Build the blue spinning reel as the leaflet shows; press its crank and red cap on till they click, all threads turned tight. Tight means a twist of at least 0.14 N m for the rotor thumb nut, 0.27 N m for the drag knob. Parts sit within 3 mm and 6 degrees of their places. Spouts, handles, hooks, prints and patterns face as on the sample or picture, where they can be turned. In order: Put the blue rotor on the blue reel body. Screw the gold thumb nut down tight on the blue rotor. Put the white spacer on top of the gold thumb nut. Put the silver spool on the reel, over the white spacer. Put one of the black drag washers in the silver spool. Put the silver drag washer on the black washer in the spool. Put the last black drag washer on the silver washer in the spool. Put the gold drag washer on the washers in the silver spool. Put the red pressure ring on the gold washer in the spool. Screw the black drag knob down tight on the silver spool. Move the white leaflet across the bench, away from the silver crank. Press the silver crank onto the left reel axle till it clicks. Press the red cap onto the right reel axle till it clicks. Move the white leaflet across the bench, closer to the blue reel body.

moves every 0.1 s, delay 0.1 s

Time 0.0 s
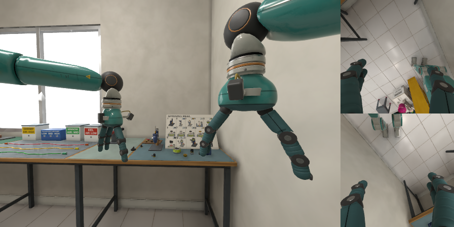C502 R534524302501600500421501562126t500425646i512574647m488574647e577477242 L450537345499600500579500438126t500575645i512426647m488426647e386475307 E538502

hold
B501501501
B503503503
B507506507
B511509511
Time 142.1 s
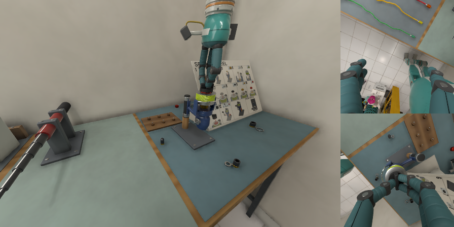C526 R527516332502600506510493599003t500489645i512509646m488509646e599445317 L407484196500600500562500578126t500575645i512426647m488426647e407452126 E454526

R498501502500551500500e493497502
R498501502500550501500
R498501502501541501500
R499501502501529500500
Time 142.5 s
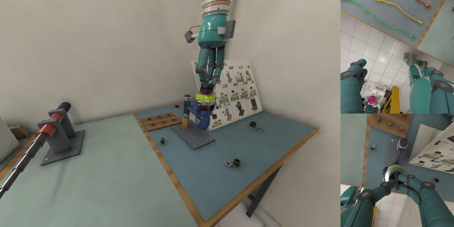C526 R527516332506600504575493566003t500489645i512509646m488509646e597444319 L407484196500600500562500578126t500575645i512426647m488426647e407452126 E454526

R499501502500515500500
R499501502500505500500
hold
hold
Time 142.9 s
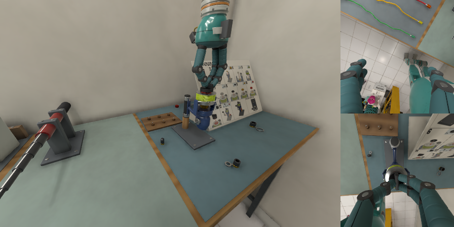C526 R527516332507600503586493550003t500489645i512509646m488509646e596444319 L407484196500600500562500578126t500575645i512426647m488426647e407452126 E454526

R499500502t500513494i500491496m500490496
R499498502t500501500i500499500m500499500
R498491501t500498500i500501500m500501500
R497484500500498500500t500497500i500502500m500502500
R497486499500490501500t500497499i500503499m500503499
R499494499500479502500t500497500i500504500m500504500
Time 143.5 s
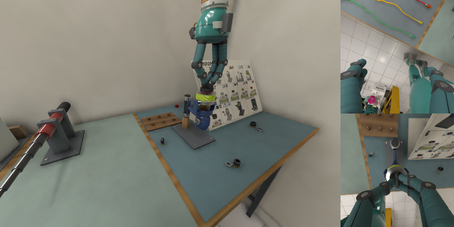C526 R527512332506600503586493551006t500487645i512511646m488511646e596444319 L407484196500600500562500578126t500575645i512426647m488426647e407452125 E454526

R501499500500466501500t500498500i500504500m500504500
R501500500500455500500t500498501
R501500500500450500500
R501500500500448500500
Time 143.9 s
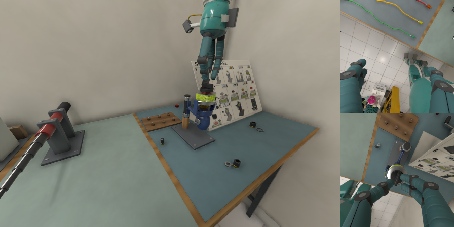C526 R526511332503600504552494585014t500484645i512515646m488515646e598444318 L407484196500600500562500578126t500575645i512426647m488426647e407452126 E454526

R501500500500448500500
R500500500500449500500
R500500500500449500500
R501500500500448500500
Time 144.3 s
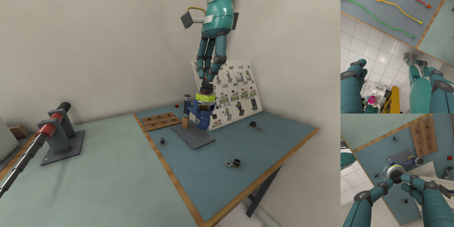C526 R527511332499600505476495597015t500483646i512516646m488516646e601445316 L407484196500600500562500578126t500575645i512426647m488426647e407452126 E454526

R501500501501448500500
R500500501501449500500
R500500500500449500500
R500500500500448500500
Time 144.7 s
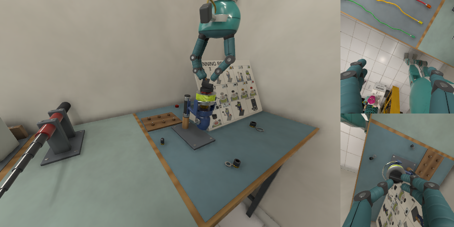C526 R527511332496600503415495552015t500483646i512516646m488516646e602445315 L407484196500600500562500578126t500575645i512426647m488426647e407452126 E454526

R500500501500448500500
R500500501500450500500
R500501501501460500500
R500501500501471500500
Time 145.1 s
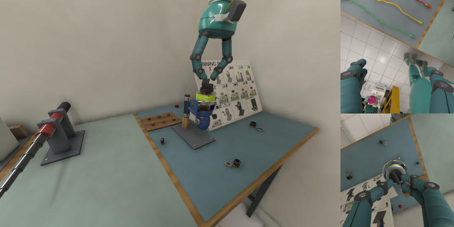C526 R527511332495600498403495477015t500483646i512516646m488516646e602445315 L407484196500600500562500578126t500575645i512426647m488426647e407452126 E454526

R500502500500484499500
R500504500
R500510500
R500515500
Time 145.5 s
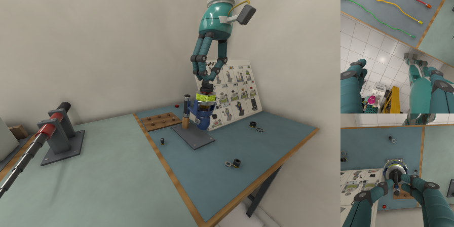C526 R527512332496600497413495452015t500483646i512516646m488516646e601445316 L407484196500600500562500578126t500575645i512426647m488426647e407452126 E454526

R500511500
hold
hold
Rt500505500i500497501m500497501
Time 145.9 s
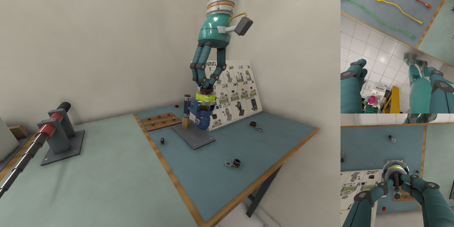C526 R527516332496600497413495452015t500483646i512516646m488516646e601446316 L407484196500600500562500578126t500575645i512426647m488426647e407452126 E454526

Rt500506500i500496501m500496501
Ri500496500m500495500
Rt500501500i500494500m500494500
Rt500500499i500494499m500494499
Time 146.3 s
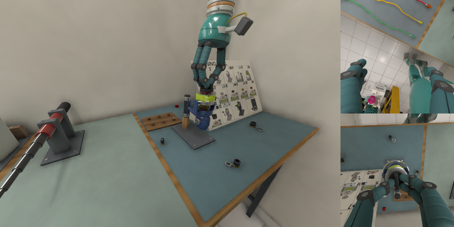C526 R527516332496600497412495452008t500487646i512512647m488512647e601446316 L407484196500600500562500578126t500575645i512426647m488426647e407452126 E454526

Ri500495500m500499500
Rt500509497i500496498m500495498
Rt500522490i500488494m500486493
Rt500532481i500479488m500477487
Rt500533479i500475486m500474486
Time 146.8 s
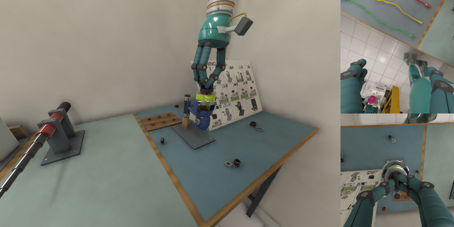C526 R527516332496600497412495452004t500488646i512509647m488509647e601446316 L407484196500600500562500578126t500575645i512426647m488426647e407452126 E454526

Rm500474486
hold
R499499500500501501500
R499499500500511501500
R499499499500523500500
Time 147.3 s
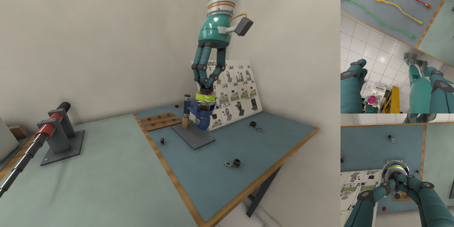C526 R527516332495600497411495454002t500489645i512508646m488509646e601446316 L407484196500600500562500578126t500575645i512426647m488426647e407452126 E454526

R499499499500536500500
R499499499500546500500
R499499499500551500500
R499499498499552500500
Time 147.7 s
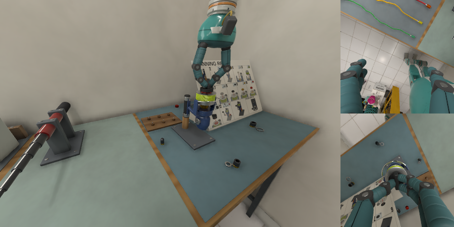C526 R527516332495600501401495510002t500489645i512508646m488509646e602446316 L407484196500600500562500578126t500575645i512426647m488426647e407452126 E454526

R498499498499552500500
R498500498500552500500
R498499498500552501500
R497499498500552501500
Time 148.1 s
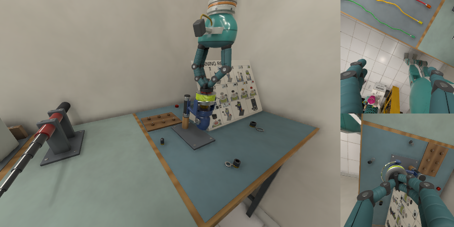C526 R527516332497600504437495578002t500489645i512508646m488509646e601446316 L407484196500600500562500578126t500575645i512426647m488426647e407452126 E454526

R497500498499552500500
R496500498499552500500
R496499499500552500500
R496499499500552501500e493499503
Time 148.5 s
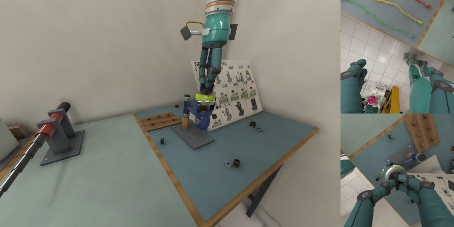C526 R527516332501600505510495599002t500489645i512508646m488509646e600447317 L407484196500600500562500578126t500575645i512426647m488426647e407452126 E454526

R496500499500553501500e494496502
R496500500500550501500e494499504
R496499500500541501500
R496499500500530501500
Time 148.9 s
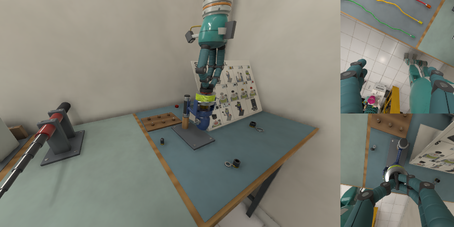C526 R527516332504600503575494565002t500490645i512509646m488509647e598446319 L407484196500600500562500578126t500575645i512426647m488426647e407453126 E454526

R496500501500516500500
hold
Rt500530481i500475486m500473485
hold
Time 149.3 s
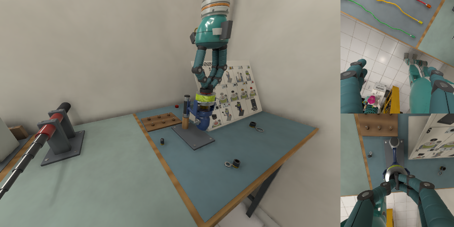C526 R527516332506600502587494549002t500490645i512509646m488509647e597447319 L407485196500600500562500578126t500575645i512426647m488426647e407453126 E454526

R496499501t500524487i500480490m500479490
Rt500509496i500493497m500493497
R496496501t500499500i500501500m500501500
R496490501t500498500i500502500m500502500
R497484501500499501500t500497500i500502500m500502500
R499487500500489501500t500496500i500502499m500502499
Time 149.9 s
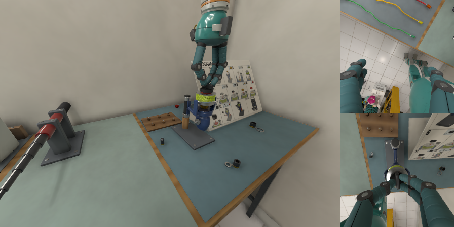C526 R526514332505600503587494549007t500488645i512512647m488513647e597446319 L407485196500600500562500578126t500575645i512426647m488426647e407453126 E454526

R500495499500478500500i500504499m500503499
R501499499500465499500t500497500i500503500
R501500500501454500500m500502500
R501500500501449500500
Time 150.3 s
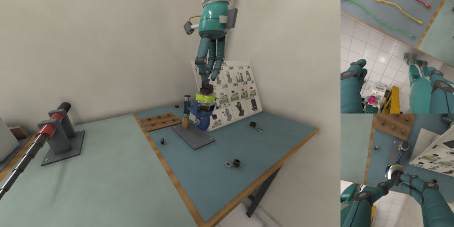C526 R526511332504600504560495580014t500484645i512515646m488515646e598446318 L407485196500600500562500578126t500575645i512426647m488426647e407453126 E454526

R501500500500448500500
R500500500500449500500
R501500500500449500500
R501500501500448500500
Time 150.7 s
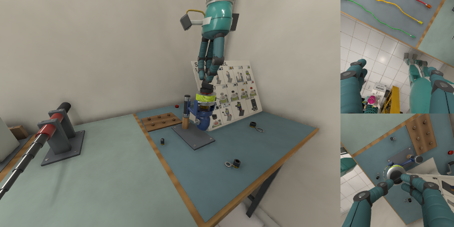C526 R526511332499600505486495599015t500483645i512516647m488516647e600446317 L407485196500600500562500578126t500575645i512426647m488426647e407453126 E454526

R500500501500448500500
R500500500501449500500
R500500500501449500500
R501500500500448499500
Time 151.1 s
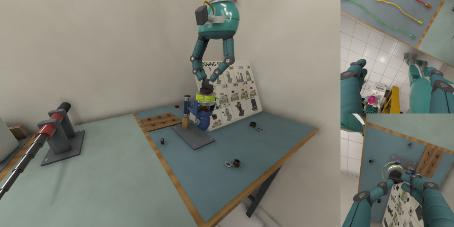C526 R527511332496600503420494560015t500483645i512516647m488516647e602446315 L407485196500600500562500578126t500575645i512426647m488426647e407453126 E454526

R501500501500448499500
R500500501500448500500
R500500501500450500500
R500500501501460500500
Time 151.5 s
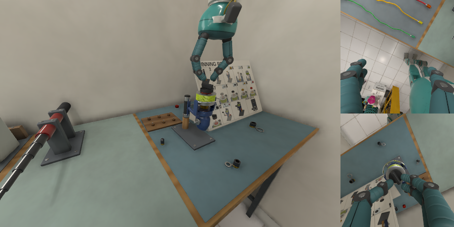C526 R527511332495600499401495486015t500483645i512516647m488516647e602446315 L407485196500600500562500578126t500575645i512426647m488426647e407453126 E454526

R499500500501471500500
R500502500500484500500
R500505500
R500510500
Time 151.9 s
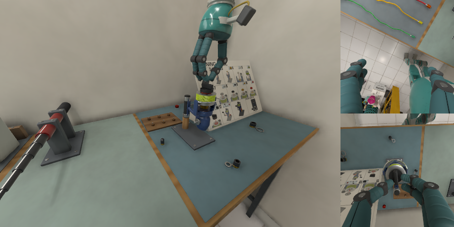C526 R527512332496600497413495451015t500483645i512516647m488516647e602446316 L407485196500600500562500578126t500575645i512426647m488426647e407453126 E454526

R500514500
R500510500
hold
hold
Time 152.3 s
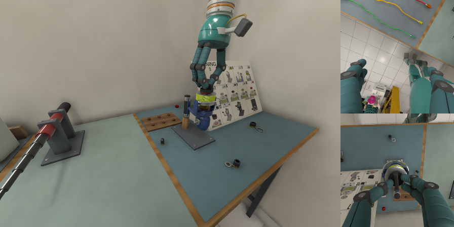C526 R527516332496600497413495452015t500483645i512516647m488516647e601447316 L407485196500600500562500578126t500575645i512426647m488426647e407453126 E454526

hold
Rt500504500i500495500m500495500
hold
Rt500504500i500495500m500495500
Rt500499500i500495500m500495500
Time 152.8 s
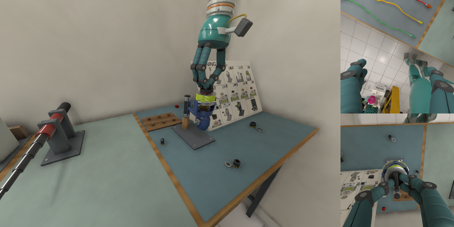C526 R527516332496600497413495452009t500486645i512512647m488512647e601447316 L407485196500600500562500578126t500575645i512426647m488426647e407453126 E454526

Ri500495500m500495500
Ri500494500m500499500
Rt500507498i500495498m500495498
Rt500520491i500486493m500486493
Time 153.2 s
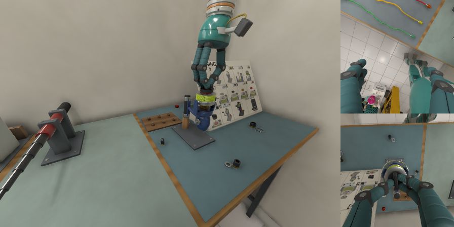C526 R527516332496600497413495452007t500485645i512508648m488509647e601447316 L407485196500600500562500578126t500575645i512426647m488426647e407453126 E454526

Rt500530482i500478486m500477487
Rt500531481i500475485m500475486
Ri500475485m500475486
hold
R500499500500506500500
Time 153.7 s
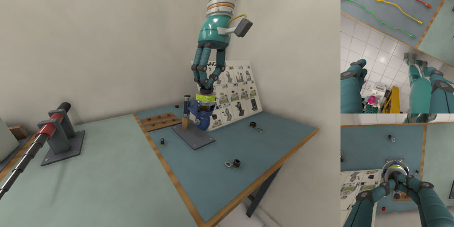C526 R527516332496600497413495452002t500488644i512507646m488508646e601447316 L407485196500600500562500578126t500575645i512426647m488426647e407453126 E454526

R500499500500516500500
R500499500500529500500
R500500499500542500500
R500500499500549500500
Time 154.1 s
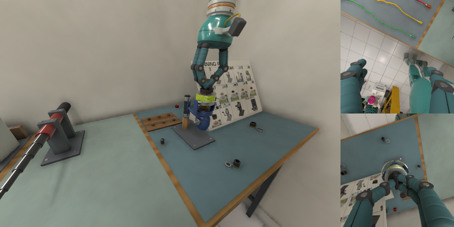C526 R527516332495600499402495483002t500488644i512507646m488508646e602447316 L407485196500600500562500578126t500575645i512426647m488426647e407453126 E454526

R499499498499551500500
R499500498499551500500
R499500498500551500500
R498500497500552501500
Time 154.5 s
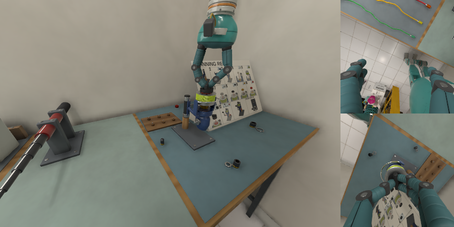C526 R527516332496600503418495556002t500488644i512507646m488508646e602447316 L407485196500600500562500578126t500575645i512426647m488426647e407453125 E454526

R497500497499552501500
R497500498499551501500
R496500498499551500500
R496500498499551500500
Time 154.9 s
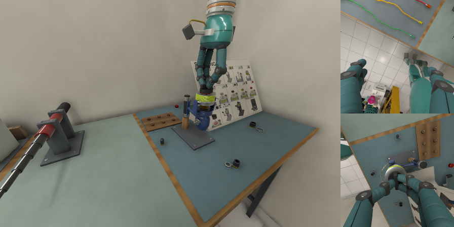C526 R527516332499600506482494598002t500488644i512507646m488508646e601448317 L407485196500600500562500578126t500575645i512426647m488426647e407453126 E454526

R495500498500551501500
R495500499500551501500e493498503
R495500499499552501500e493498504
R495500500500546501500
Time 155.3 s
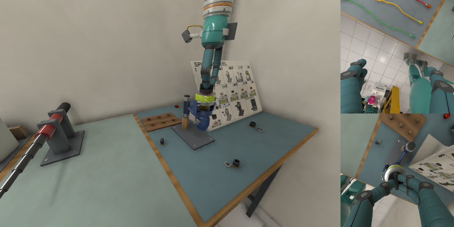C526 R527517332504600504556494582002t500489644i512508646m488508646e598448319 L407485196500600500562500578126t500575645i512426647m488426647e406453126 E454526

R495499500500535501500
R495499501500522501500
R495500501500509501500
R495500501500502501500
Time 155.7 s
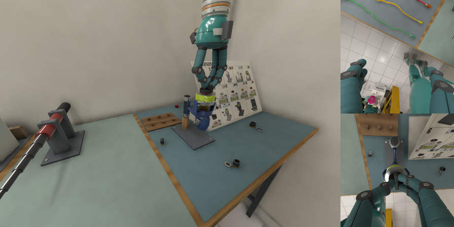C526 R527517332506600502587494549002t500489644i512508646m488509646e597448319 L407485196500600500562500578126t500575645i512426647m488426647e407453126 E454526

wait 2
R495498501t500515493i500486494m500486494
R495496501t500501500i500499500m500499500
R495490501t500498500i500501500m500501500
R496484501500497501500t500497499i500502499m500502499
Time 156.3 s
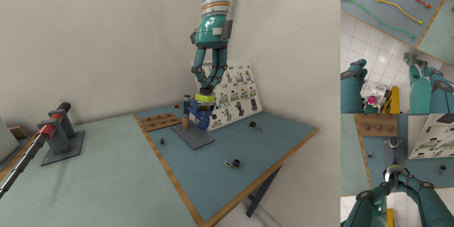C526 R527516332506600502588494548004t500488644i512509647m488510647e597448320 L407485196500600500562500578126t500575645i512426647m488426647e407453126 E454526

R497487500500488501500t500496500i500501499m500501499
R500495500500477500500t500498501i500505500m500504500
R501499500500464500500t500498501i500505500m500504500
R501500500501454500500m500503500
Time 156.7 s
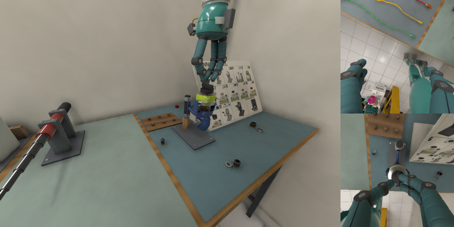C526 R526512332504600503578495563010t500485644i512512647m488513646e598447319 L407485196500600500562500578126t500575645i512426647m488426647e407453126 E454526

R501500500501450500500
R501500499500449500500t500499500
R500500499500449500500
R500500500501448500500t500499501
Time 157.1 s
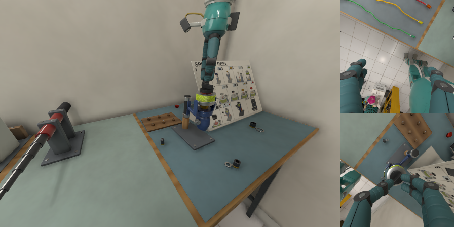C526 R526512332501600505515495599014t500484645i512516646m488515646e600447317 L407485196500600500562500578126t500575645i512426647m488426647e407453126 E454526

R501500501501448500500
R501500501500448499500
R500499501500449499500
R500500500500449500500
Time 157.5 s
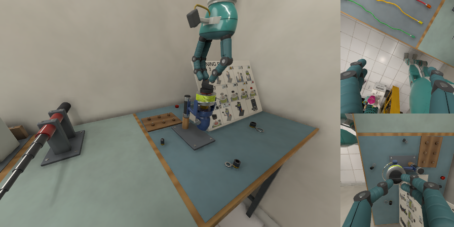C526 R527511332497600504441495580016t500483646i512516646m488515646e602447316 L407485196500600500562500578126t500575645i512426647m488426647e407453126 E454526

R500500500500448500500
R500500501501448500500
R500500501500448500500
R500500501500451500500
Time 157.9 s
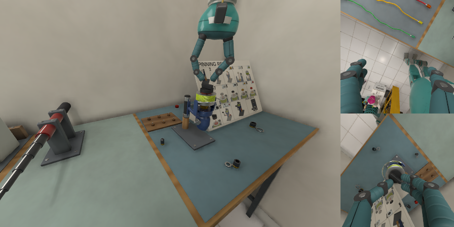C526 R526511332495600501401495515016t500483646i512516646m488515646e602447316 L407485196500600500562500578126t500575645i512426647m488426647e407453126 E454526

R500500500501460500500
R500500500500471500500
R500502500500484500500
R500505500
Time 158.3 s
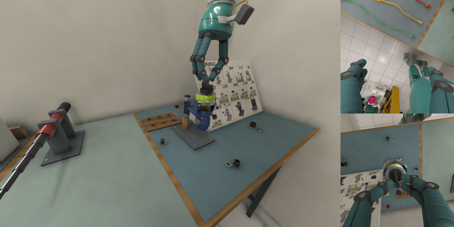C526 R527511332495600498410495456016t500483646i512516646m488515646e602447316 L407485196500600500562500578126t500575645i512426647m488426647e407453126 E454526

R500510500
R500514500
R500510500
hold
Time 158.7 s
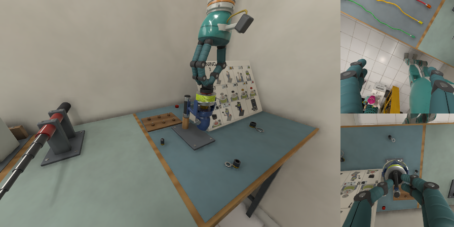C526 R527515332495600498413495452016t500483646i512516646m488515646e602448316 L407485196500600500562500578126t500575645i512426647m488426647e407453126 E454526

hold
Rt500505500i500496500m500496500
Rt500506500i500495500 L500499500
Rt500506500m500495500
Rt500500499i500495500m500495500 L500500500
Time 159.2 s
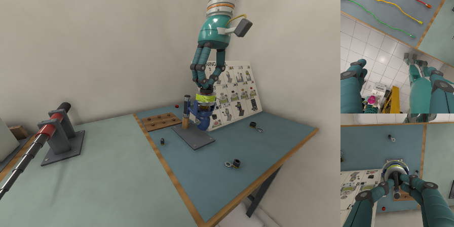C526 R527516332495600498413495452010t500486646i512513647m488513646e602448317 L407485196500600500562500578126t500575645i512426647m488426647e407453126 E454526

Ri500495500m500495500
Ri500495500m500500499
Rt500502500i500499500m500499500
Rt500515494i500492496m500491496
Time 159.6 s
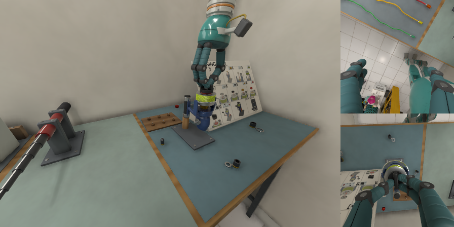C526 R527516332495600498413495452007t500485646i512508647m488510646e602448317 L407485196500600500562500578126t500575645i512426647m488426647e407453126 E454526

Rt500527486i500483490m500481491
Rt500533479i500475486m500475486
hold
Rm500475486
R500499500500501500500t500530481
R500499500500511500500
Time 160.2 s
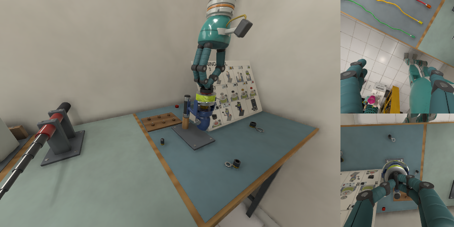C526 R527517332495600498413495452002t500488645i512508646m488508646e602448316 L407485196500600500562500578126t500575645i512426647m488426647e407453126 E454526

R500499500500523500500
R499499499500536500500
R499499499500546500500
R499499499499550500500
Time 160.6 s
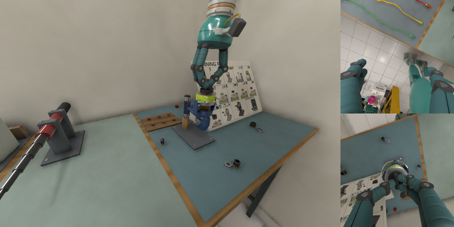C526 R527517332495600499402495483002t500488645i512507646m488508646e602448316 L407485196500600500562500578126t500575645i512426647m488426647e407453126 E454526

R499499498499551500500
R498499498500551500500
R498500498500551501500
R497500498500551501500
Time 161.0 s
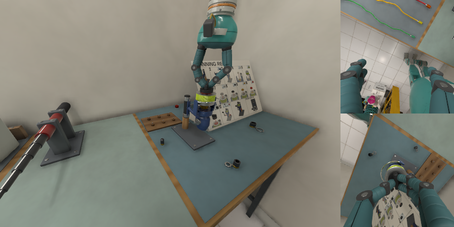C526 R527517332496600503418495557002t500488645i512507646m488508646e602448316 L407484196500600500562500578126t500575645i512426647m488426647e407453126 E454526

R497499498499552501500
R496499498499552501500
R495500498499552501500
R495500498500551501500
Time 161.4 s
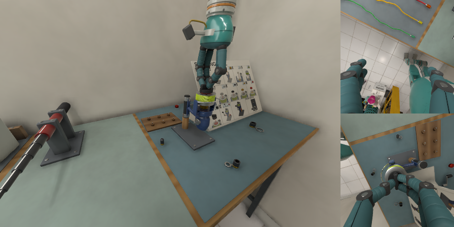C526 R527517332499600505482495598002t500488645i512508646m488508646e601449317 L407485196500600500562500578126t500575645i512426647m488426647e407453126 E454526

R495499499500551501500
R494499500499551501500e492501505
R494500500499550501500e493501505
R494499500500541501500e494501504
